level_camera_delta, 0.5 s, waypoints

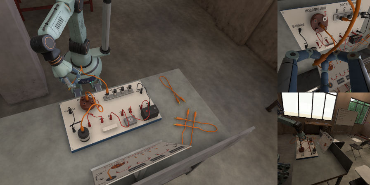R -256 773 621, 38 92 -11, 89 -40 -22, 11, tips 0 -17 132, 10 9 131, -7 8 130. Base. Camera 1047, 8 79 61, 99 -10 0

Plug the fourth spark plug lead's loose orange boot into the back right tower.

R501542498558534456489t500512493i491492493m507492493
